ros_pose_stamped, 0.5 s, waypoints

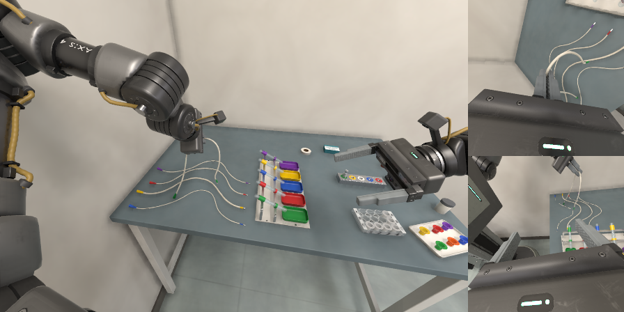R 486 -101 286, -24 90 -37, 95 29 10, 110. L 557 296 255, 73 15 -67, -61 -30 -73, 3. Camera 132 31 544, 76 28 -58, 35 -94 0
right_pose: {position: {x: 0.4864, y: -0.1007, z: 0.2858}, orientation: {x: -0.468, y: -0.683, z: -0.366, w: 0.424}}
right_gripper: {position: 0.1100}
left_pose: {position: {x: 0.5567, y: 0.2961, z: 0.2549}, orientation: {x: -0.754, y: 0.515, z: -0.282, w: 0.294}}
left_gripper: {position: 0.0031}

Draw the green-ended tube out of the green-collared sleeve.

right_pose: {position: {x: 0.4861, y: -0.1011, z: 0.2863}, orientation: {x: -0.468, y: -0.683, z: -0.366, w: 0.424}}
left_pose: {position: {x: 0.5585, y: 0.3041, z: 0.2695}, orientation: {x: -0.758, y: 0.508, z: -0.276, w: 0.302}}
left_gripper: {position: 0.0001}
